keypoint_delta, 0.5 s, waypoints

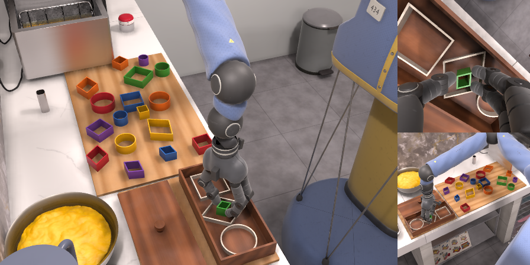R 69 903 748, 3 100 -3, 83 -4 -56, 24, tips 0 -24 177, 15 23 178, -15 23 178. Base. Camera 958, 0 67 75, 100 0 0

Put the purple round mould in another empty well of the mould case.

R498483504481501513520499487t500488500i500512500m500512500
